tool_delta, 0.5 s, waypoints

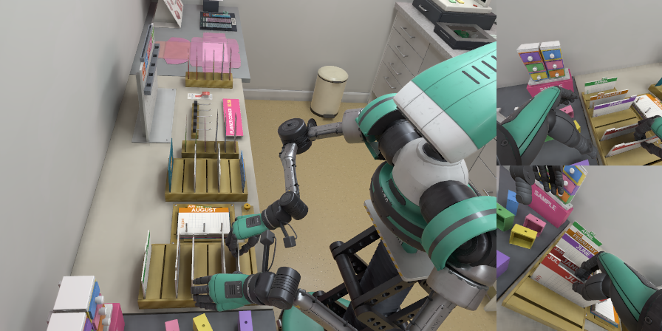R 52 919 683, -15 99 -1, -99 -15 -7, 0, tips 15 42 124, 23 55 125, 6 55 126, -10 40 62, -21 40 56. L 6 830 526, -10 83 55, 99 1 16, 96, tips 15 12 123, 21 -106 124, 4 -106 125, -13 -107 122, -28 -104 102. Base. Camera 1001, 6 65 75, 100 -9 0

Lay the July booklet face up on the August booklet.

R499514409506504512500t502518493i499493497m499490495r500500496l500501496 L500500500 B500500500
